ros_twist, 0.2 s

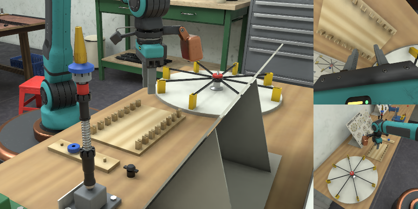R 727 -57 101, 0 1 -100, -89 45 0, 43. Camera 1351 -613 403, -67 63 -39, 68 73 2

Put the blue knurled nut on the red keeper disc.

twist: {linear: {x: 0.020, y: -0.286, z: 0.000}, angular: {x: 0.01, y: 0.02, z: 0.16}}
gripper: {position: 0.043}
